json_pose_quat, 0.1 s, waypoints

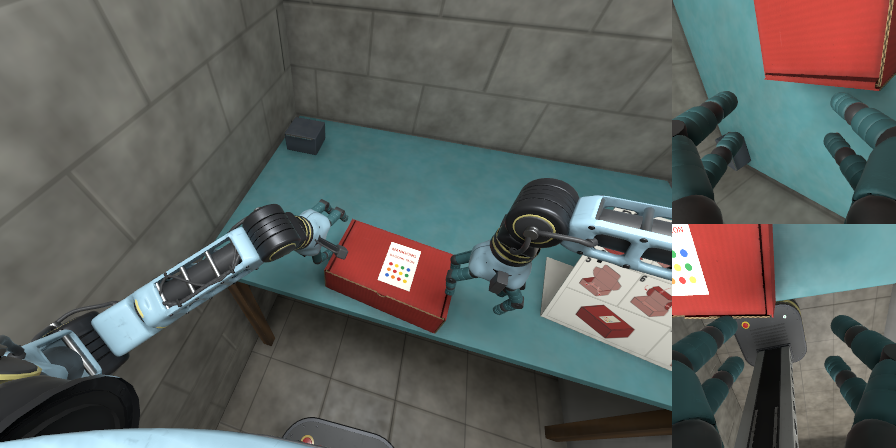R 418 -181 1010, -1 0 -100, -21 -98 0, 69, tips 19 -42 131, 19 43 131, -19 42 131, -19 -42 131. L 500 119 992, 63 -23 -75, -70 26 -67, 69, tips 18 43 131, 19 -43 131, -19 -43 131, -19 42 131. Base. Head 13 52. Camera 127 17 1516, 60 14 -79, 22 -97 0
{"right": {"position": [0.418, -0.181, 1.010], "rotation": [0.000, 0.994, -0.108, -0.003], "gripper": 0.069, "thumb": [0.019, -0.042, 0.131], "index": [0.019, 0.043, 0.131], "middle": [-0.019, 0.042, 0.131], "ring": [-0.019, -0.042, 0.131]}, "left": {"position": [0.500, 0.119, 0.992], "rotation": [0.205, -0.533, 0.767, -0.292], "gripper": 0.069, "thumb": [0.018, 0.043, 0.131], "index": [0.019, -0.043, 0.131], "middle": [-0.019, -0.043, 0.131], "ring": [-0.019, 0.042, 0.131]}, "base": [0.000, 0.000, 0.000], "head": [0.226, 0.906]}

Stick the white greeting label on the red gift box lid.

{"done": true}
